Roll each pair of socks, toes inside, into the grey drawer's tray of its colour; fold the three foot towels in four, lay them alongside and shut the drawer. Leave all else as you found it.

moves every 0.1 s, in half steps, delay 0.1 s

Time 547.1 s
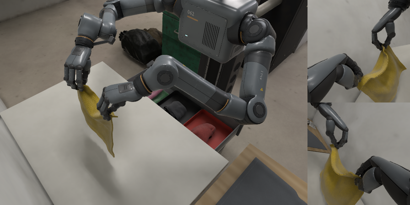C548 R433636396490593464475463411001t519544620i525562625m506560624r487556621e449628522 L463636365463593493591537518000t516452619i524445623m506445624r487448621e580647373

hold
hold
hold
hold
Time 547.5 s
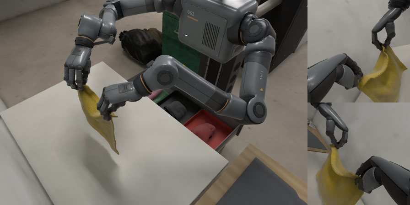C548 R433636396490593464475463411001t519544620i525562625m506560624r487556621e449628522 L463636365463593493591537518000t516452619i524445623m506445624r487448621e580647373

hold
hold
hold
hold
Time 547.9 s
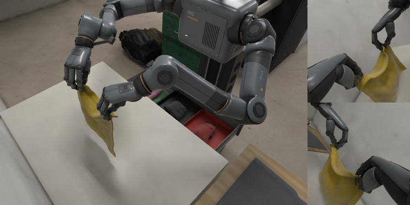C548 R433636396490593464475463411001t519544620i525562625m506560624r487556621e449628522 L463636365463593493591537518000t516452619i524445623m506445624r487448621e580647373

hold
hold
hold
hold
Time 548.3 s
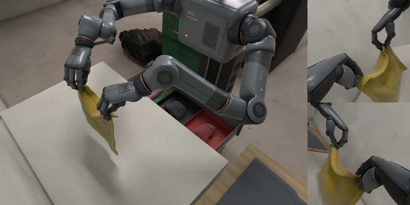C548 R433636396490593464475463411001t519544620i525562625m506560624r487556621e449628522 L463636365463593493591537518000t516452619i524445623m506445624r487448621e580647373

hold
hold
hold
hold
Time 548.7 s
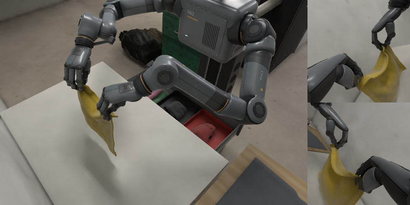C548 R433636396490593464475463411001t519544620i525562625m506560624r487556621e449628522 L463636365463593493591537518000t516452619i524445623m506445624r487448621e580647373

hold
hold
hold
hold
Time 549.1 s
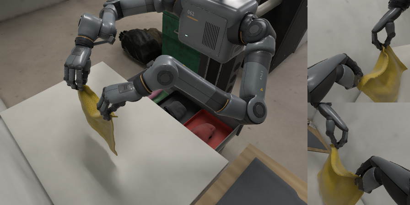C548 R433636396490593464475463411001t519544620i525562625m506560624r487556621e449628522 L463636365463593493591537518000t516452619i524445623m506445624r487448621e580647373

R494508495500502500500 L496506493501498499500
R488518489503504500500 L491514486500496497500
R483526486503506500500 L487522482500494497500
R481530485503506500500 L485526481500494497500
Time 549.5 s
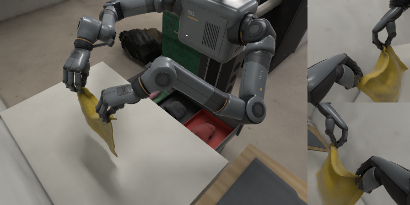C548 R431638395490593465473464411001t519544620i525562625m506560624r487556621e449628521 L461638363465593492591536520000t516452619i524445623m506445624r487448621e579647374

R483536486503506500500 L485528484501494499500
R487536488503508500500 L487528485500492497500
R491534492504508498500 L491528489501492496500
R496532496504508498500e501506493 L496526493501492496500
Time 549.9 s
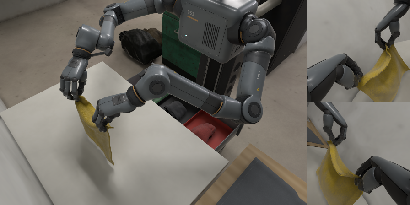C548 R428646392489594468468466411001t519544620i525562625m506560624r487556621e450631517 L458644359467594491591534525000t516452619i524445623m506445624r487448621e577648375

R502528504503508500500 L506526503501492496500
R512524514503506500500 L516524512500492497500
R522522523504506498500 L525522520500494497500
R528522529504506498500 L529520524501494496500
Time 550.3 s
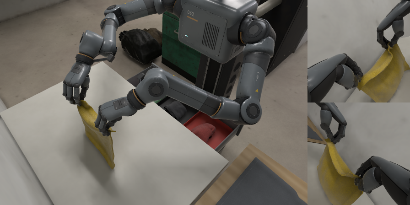C548 R429652394488595471463469412001t519544620i525562625m506560624r487556621e451633517 L460650360471595490590531530000t516452619i524445623m506445624r487448621e577650376

R529522527504506498500 L529520524503494494500
R528520526506506497500 L529522524503494494500
R526520525506506497500 L526522525503494494500
R526520525506504497500 L526522525503494494500
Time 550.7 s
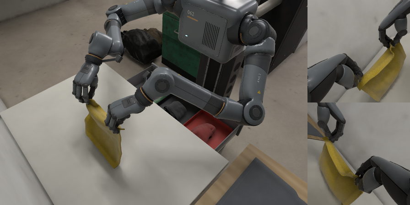C548 R435657400488596475459473413001t519544620i525562625m506560624r487556621e452636522 L467655365474596490590527535000t516452619i524445623m506445624r487448621e582654377

R525522523506504497500 L525522523503496494500
R525522523507504496500 L523524522503496491500
R525524520507504496500 L522522520
R522524520506504497500 L522524520503498494500
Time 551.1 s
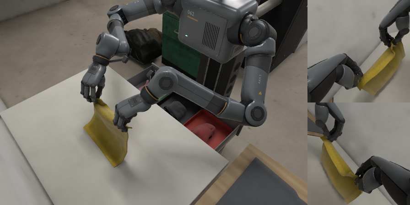C548 R440662405490597480455477414001t519544620i525562625m506560624r487556621e453638525 L472659370479597491589523539000t516452619i524445623m506445624r487448621e585657379

R522526520506502497500 L522526520504496493500
R523526522506502497500 L522528520504496493500
R525532523508504497500 L523532525503496494500
R528536523508504497500 L526536525504496493500
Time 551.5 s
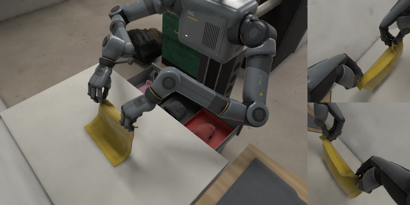C548 R445668410491598484453482414001t519544620i525562625m506560624r487556621e454640528 L477665375484598493589518541000t516452619i524445623m506445624r487448621e588660381

R531540526507504496500 L528538526504496493500
R528540526507504496500 L528542526503496491500
R525536523507502496500e506506514 L523536522501498493500
R520528516506502497500e503502511 L516528518503498494500
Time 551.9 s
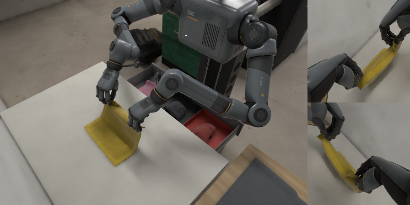C548 R451676415494599490450488414001t519544620i525562625m506560624r487556621e456643531 L483674381489599494589512544000t516452619i524445623m506445624r487448621e593664384

R510516510 L510516510
hold
hold
L500500500
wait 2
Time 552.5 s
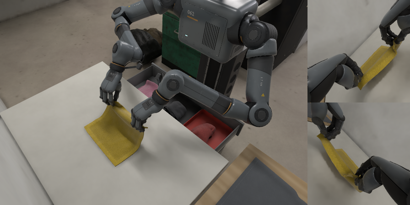C548 R453679417495600492449490415001t519544620i525562625m506560624r487556621e457643532 L485677383491600495589510545000t516452619i524445623m506445624r487448621e595665385

R494502495501500499500 L493502493501500499500
R485504489503502497500 L484506485503498497500
R478508482504502498500 L474510478503498494500
R472510480506502497500 L469512474503498494500
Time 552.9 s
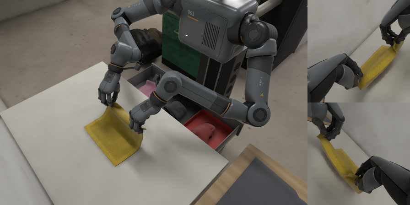C548 R451680415496600493448492415001t519544620i525562625m506560624r487556621e456643531 L483678381493600497589508546000t516452619i524445623m506445624r487448621e593665385

R471512478507504496500 L469514474503498494500
R472512480507504496500 L469516474503496494500
R475514480506502497500 L471518476504496493500
R475516482506502497500 L471518476504498493500
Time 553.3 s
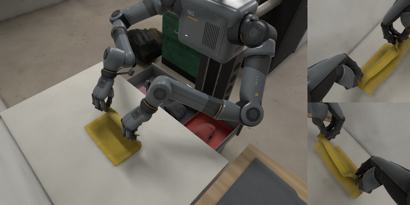C548 R445683411499600498446498416001t519544620i525562624m506560624r487556621e455643524 L476681375498600499588502548000t516452619i524445623m506445624r487448621e586663384

R475520482507502496500 L472522477503498494500
R477524484507504496500 L472526477503496494500e473488497
R478524482507504498500 L474530478504496493500
R480526484506502497500 L477530481503498494500
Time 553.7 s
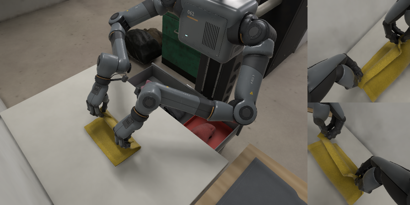C548 R440687407503600503444504417001t518544620i525562624m506560624r487556621e455644518 L470687370504600502587496550000t516452619i524445623m506445624r487448621e579660383

R481524488506502497500 L480528484503498497500
R486524492504502498500 L484528485503498497500
R487524491504502498500 L485530486501498496500
R487526491503502497500 L485530489501498496500
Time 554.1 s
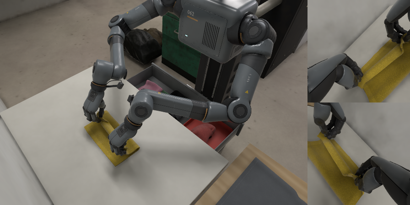C548 R437693405505600507443508418001t518544620i525562624m506560624r487556621e455645513 L466693367507600504586492551000t516452619i524445623m506445624r487448621e573659384

R487524493503502497500 L487528488503498497500
R489524495 L490528490503498497500
R493518496503502500500 L493522493
R496514499 L494516495
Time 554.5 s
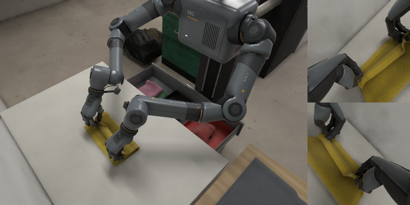C548 R434698403507599509443511419001t518544620i525562624m506560624r487556621e456646509 L463699364510599506585488552000t516452619i524445623m506445624r487448621e569658385

L497508497
R499502501
R499500501
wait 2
Lt503493497i499508497m500504498r500499500
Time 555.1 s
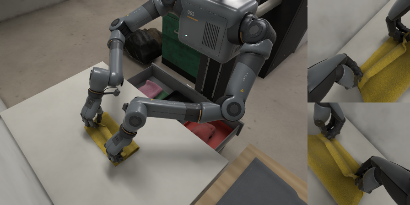C548 R434699403507599510442512419001t518544620i525562624m506560624r487556621e457646508 L463701364510599506585489552000t516452619i524445623m506445624r487448621e568658386

R500500500 L499500499t501505502i500501500m500499500r500495500
L497500497t501516504i501493501m500494501r499492499
L497498497t501514504i500495501m500495501r499493500
L496498499t501516503i501491501m500491501r499491500
L494496497t500506501i500497500m500498500r500497500
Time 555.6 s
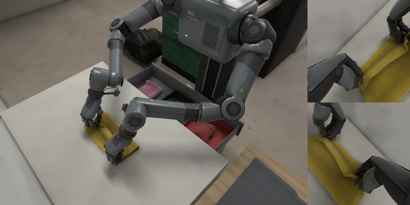C548 R433699403507599510442512419001t518544620i525562624m506560624r487556621e457646508 L462701363510599506585488552005t517463623i525441624m506441624r486441621e568658386

L494496495t500508500i501494500m500493500r499493500
L494494492t500502500i500499500m500499500r500498500
L494490492t500507500i501494500m500493500r499493500
R499500499 L491486492t500502500i500498500m500498500r500498500
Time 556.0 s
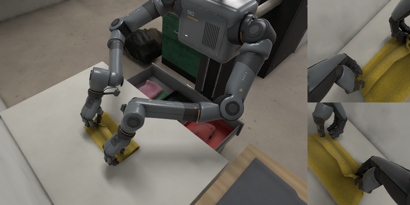C548 R434699403507599510442512419001t518544620i525562624m506560624r487556621e457646508 L461700362510599506585488552020t517471624i525435625m506435625r486435621e567657386

R496500496t500509496i499489496m500496498r500501500 L491484492t500507500i501493500m500493500r499493500
R494498495t499497501i500496499m500499500r500505500 L494482492t500502500i500498500m500498500r500499500
R494498495t499484503i500505500m500506501r499509500 L500478492t500507500i501493500m500493500r499494500
R494498495t498486503i500502500m500503500r499506500 L504474490t500502500i500499500m500499500r500499500
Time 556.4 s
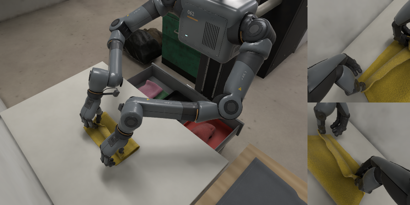C548 R433699402507599510442512419002t518543621i525562624m506561624r486557621e457646507 L459697360510599506585488552030t517477624i526430625m506430625r485429621e565655385

R494498495t499481502i501508500m500508500r499509500 L509468487499500501500t500507500i501493500m500494500r499493500
R493496493t499494501i500502500m500502500r500502500 L514464485497500503500t500502500i500498500m500499500r500498500
R493494493t500493500i501506500m500506500r499507500 L518464487497500503500t500506500i501494500m500494500r499494500
R491494492t500499500i500502500m500502500r500503500 L521466487499500504500
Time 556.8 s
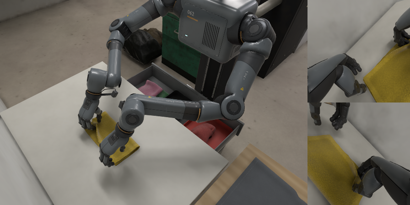C548 R431699401507599510442512419026t517525624i525567624m506567624r486567621e457646506 L461690358509600505585490552040t517482624i526425625m506425625r485424621e566653383

R491492492t500494500i501507500m500507500r499508500 L525468488499500504500m500496500
R491490492t500499500i500502500m500502500r500502500 L531470485497498503500
R493486493500498500500t500494500i501507500m500507500r499506500 L539472485497498503500t500502500i500499500m500499500r500499500
R496484493500496500500t500498500i500502500m500502500r500501500 L546472483496498504500t500501500i500499500m500499500r500499500e546500483
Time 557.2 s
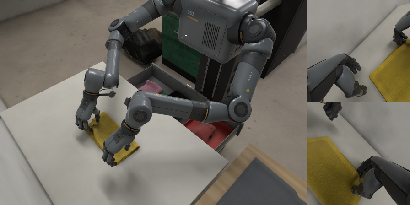C548 R429697399507599510442512419035t516521624i526572624m506572624r485573621e456645504 L466683355506600504585493552048t517485624i526421625m506421625r485421621e572654380

R494478492499494501500t500493500i501507500m500507500r499507500 L552472483496498504500
R494472492499494501500t500498500i500501500m500501500r500502500 L553472484499496504500t500501500i500499500m500499500r500499500
R494470492499492501500t500494500i500505500m500506500r499506500e491480497 L550476484500496503500
R496472493499492501500 L546480486499496501500
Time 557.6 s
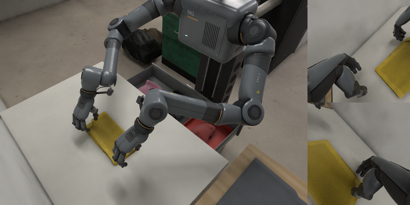C548 R428693397506599509445511417045t516517624i526578624m506578624r485578621e456643502 L477677351502600501584498554049t517486624i527420625m506420625r484420621e582654378

R497476494497492500500 L541484489499498501500
R497480497499494499500m500501500 L532488492499498501500
R499488499500496500500 L518494495
hold
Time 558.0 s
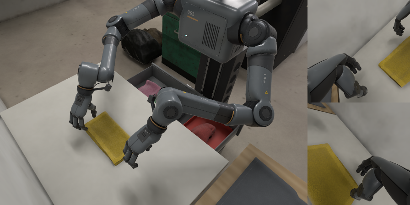C548 R428687396505599509450510414052t516513624i527580624m506581624r484581621e454640502 L486674348500600500583500556050t517487624i527420625m506420625r484420621e590655377

L499500501500500500500
L499500501
Ri500501500m500501500
R506498500499494501500
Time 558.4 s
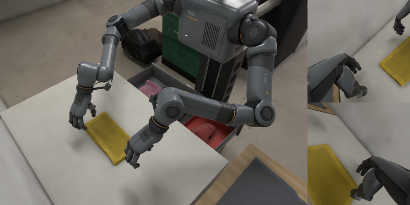C548 R427687396505599509451510414052t516513624i527580624m506581624r484581621e454639502 L486673348500600500583500556050t517487624i527420625m506420625r484420621e591655377

R511498497499486501500t500499500r500501500
R514500497497480500500i500501500
R518500495497474500500i500501500m500501500
R521500495497470500500t501499500r500501500
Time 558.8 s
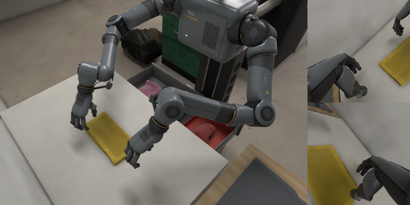C548 R429687395504600508459509409053t516512624i527581624m506582624r484582621e454639503 L486673348500600500583500556050t517487624i527420625m506420625r484420621e591655377

R524500495496468502500t501499500i500501500r500501500
R525500493496466502500
R525500493497464500500t500499500
R522500494496464499500
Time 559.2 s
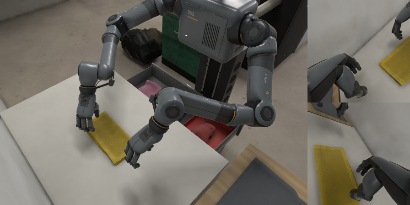C548 R434687394501600506482506402055t517511624i527582624m506583624r484583621e454639504 L486673348500600500583500556050t517487624i527420625m506420625r484420621e591655377

R522500494496464499500i500501500m500501500r500501500
R521500495497468500500t500499500
R521498495497470500500
R520500497496468499500
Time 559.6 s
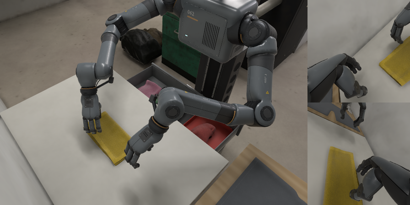C548 R439687392499600503508503400056t517511624i527583624m506583624r484583621e454638502 L486673348500600500583500556050t517487624i527420625m506420625r484420621e591655377

R518504495497466497500
R518508495499466499500
R518510495497466500500
R520512497497466500500
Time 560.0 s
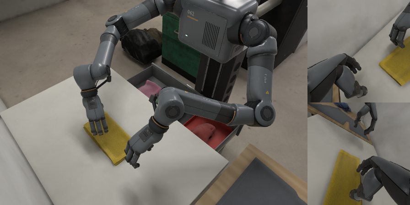C548 R443688391500600501533501405057t517510624i527583624m506583624r484583621e454638499 L486673348500600500583500556050t517487624i527420625m506420625r484420621e591655377

R518514495499466499500
R515514495499470499500
R514516497499474499500
R511516497499478499500
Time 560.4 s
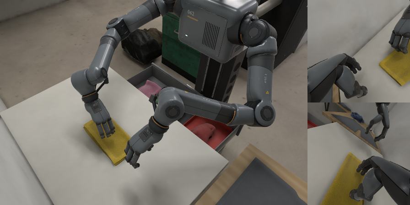C548 R447691390500600499555499416057t517510624i527583624m506583624r484583621e456639494 L486673348500600500583500556050t517487624i527420625m506420625r484420621e591655377

R510514498499484499500
R506514500500490500500
R503516500
R500514500
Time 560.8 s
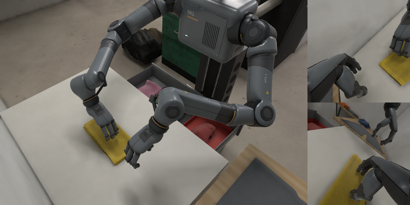C548 R449694390501600498565498424057t517510624i527583624m506583624r484583621e458640491 L486673348500600500583500556050t517487624i527420625m506420625r484420621e591655377

R499516501
R500518500
R500518500
R500516500
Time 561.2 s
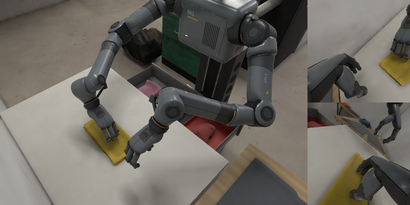C548 R449698389501600499565498424057t517510624i527583624m506583624r484583621e459641490 L486673348500600500583500556050t517487624i527420625m506420625r484420621e591655377

R501514501
R501510501
R500508500
hold
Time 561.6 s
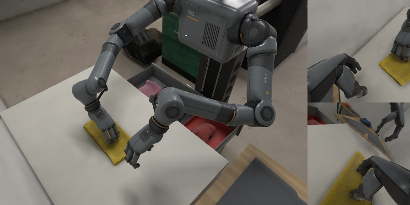C548 R449701389501600499565498424057t517510624i527583624m506583624r484583621e459642489 L486673348500600500583500556050t517487624i527420625m506420625r484420621e591655377

hold
R499506501
hold
Rt500503500i500498500m500497500r500497500
Rt500510499i500495500r501494500
Rt501520498i499489500m500495500
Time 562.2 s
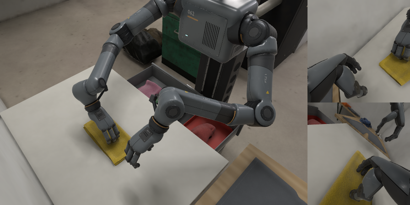C548 R449701389501600498566498424056t517510624i527582624m506582624r484582621e460642489 L486673348500600500583500556050t517487624i527420625m506420625r484420621e591655377

Rt502528495i499484498m500492499r500495500
Rt502523495i499485498m500491499r500495500
Rt501512497m500492499r501492500
Rt500501500m500495500r501492500
